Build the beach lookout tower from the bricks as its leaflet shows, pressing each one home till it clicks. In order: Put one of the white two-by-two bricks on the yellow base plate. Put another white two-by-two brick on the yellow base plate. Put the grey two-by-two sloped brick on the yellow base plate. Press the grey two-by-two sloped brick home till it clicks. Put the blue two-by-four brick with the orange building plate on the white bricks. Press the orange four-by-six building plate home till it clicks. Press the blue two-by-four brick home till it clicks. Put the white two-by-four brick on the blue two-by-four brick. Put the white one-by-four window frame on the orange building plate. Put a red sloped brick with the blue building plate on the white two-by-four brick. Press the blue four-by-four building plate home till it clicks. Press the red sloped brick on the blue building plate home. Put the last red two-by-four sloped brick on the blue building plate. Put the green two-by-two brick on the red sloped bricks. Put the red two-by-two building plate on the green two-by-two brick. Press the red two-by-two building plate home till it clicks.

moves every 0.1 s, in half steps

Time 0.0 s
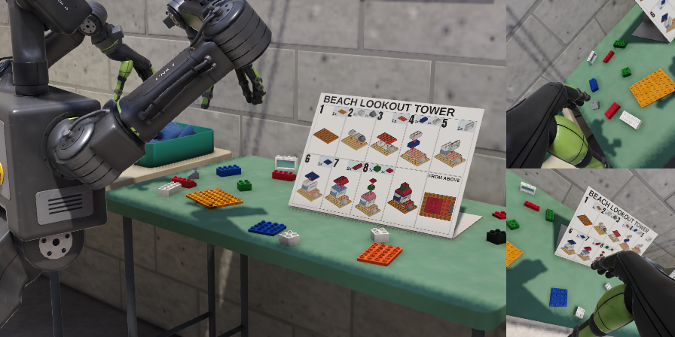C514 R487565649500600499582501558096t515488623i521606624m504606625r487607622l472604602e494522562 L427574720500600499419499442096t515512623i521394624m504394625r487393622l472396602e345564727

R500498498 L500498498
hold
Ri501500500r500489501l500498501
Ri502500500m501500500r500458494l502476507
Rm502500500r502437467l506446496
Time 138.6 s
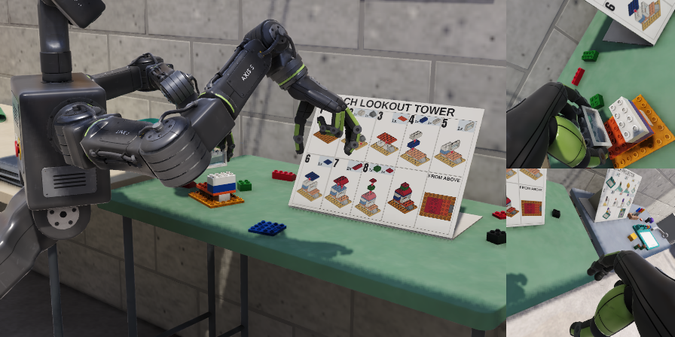C514 R533578592500600500600500497073t515503625i523591625m506591625r490541566l478539559e469565537 L474613715490598517414500450039t515488624i515415625m506455563r490457556l478459551e428565765

hold
L494512497502502500500e502492498
L493526493e507486493
L495534495e508486491
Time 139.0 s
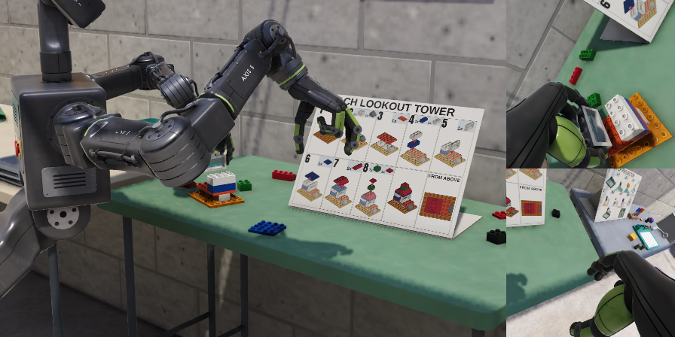C514 R533578592500600500600500497073t515503625i523591625m506591625r490541566l478539559e469565537 L474616714490598518413500451039t515488624i515415625m506455563r490457556l478459551e429563765

L496536499e505490493
L498534502e502498498
L498528502
L498516502
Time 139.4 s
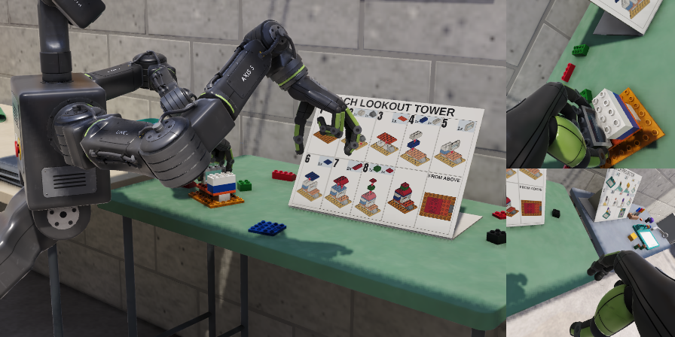C514 R533578592500600500600500497073t515503625i523591625m506591625r490541566l478539559e469565537 L474623713490598517413500451039t515488624i515415625m506455563r490457556l478459551e430563764

hold
hold
hold
L498500502
L499502506500502500500
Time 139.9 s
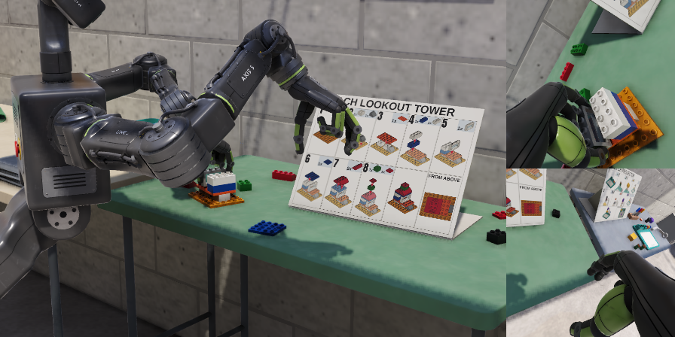C514 R533578592500600500600500497073t515503625i523591625m506591625r490541566l478539559e469565537 L474624714490598517413500451039t515488624i515415625m506455563r490457556l478459551e430563764

L499502506
L499502504
hold
L499500504
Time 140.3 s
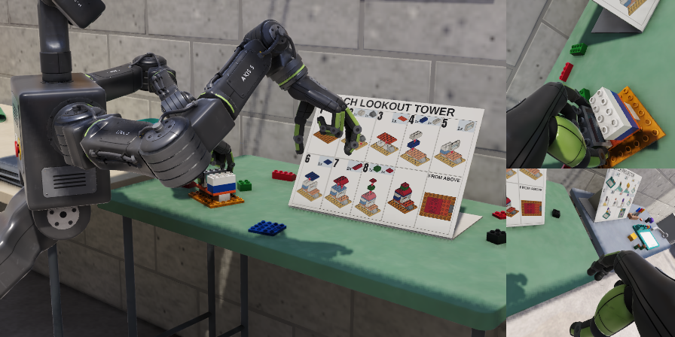C514 R533578592500600500600500497073t515503625i523591625m506591625r490541566l478539559e469565537 L474625714490598518413500451039t515488624i515415625m506455563r490457556l478459551e429564764

L497500504
L495500505
L493502503
L494502497
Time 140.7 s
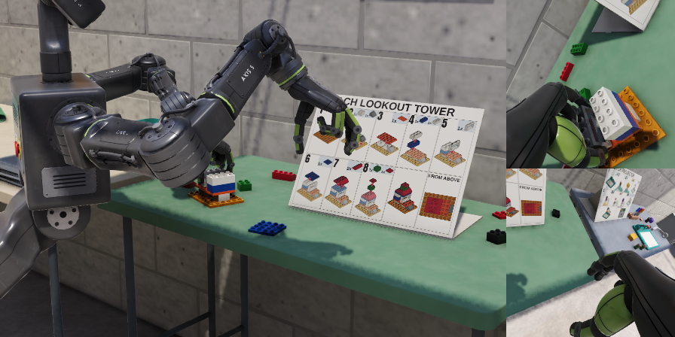C514 R533578592500600500600500497073t515503625i523591625m506591625r490541566l478539559e469565537 L474625715490598518413500451039t515488624i515415625m506455563r490457556l478459551e428564765

hold
L498504500
L500504502
hold
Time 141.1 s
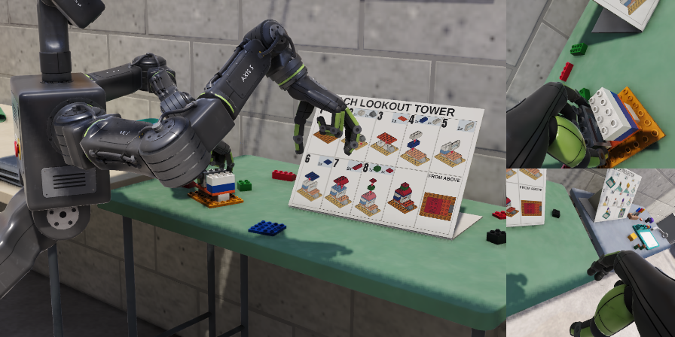C514 R533578592500600500600500497073t515503625i523591625m506591625r490541566l478539559e469565537 L474625714490598518413500451039t515489624i515415625m506455563r490457556l478459551e429564765

hold
L496498499500498500500
L494494499
L496494499498498500500
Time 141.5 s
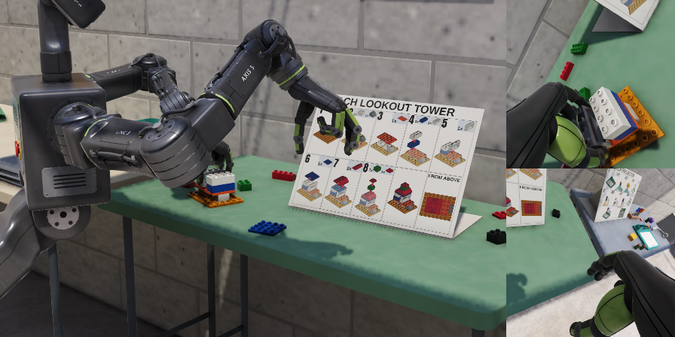C514 R533578592500600500600500497073t515503625i523591625m506591625r490541566l478539559e469565537 L473625714490598518413500451039t515488624i515415625m506455563r490457556l478459551e429564764

hold
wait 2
L498498502
L497500506
L497500506500500498500
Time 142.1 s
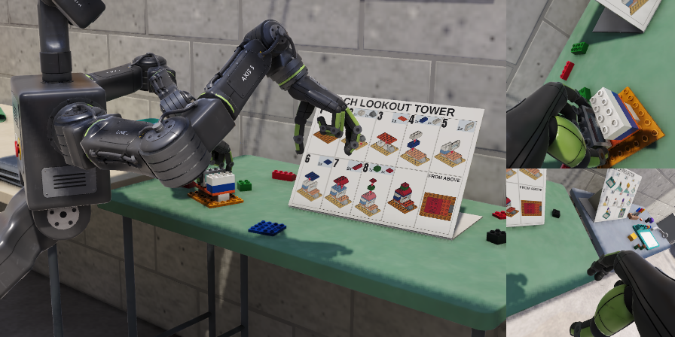C514 R533578592500600500600500497073t515503625i523591625m506591625r490541566l478539559e469565537 L473625714490598517413500450039t515488624i515415625m506455563r490457556l478459551e429564765

L498502502
hold
L499500504
L499500506
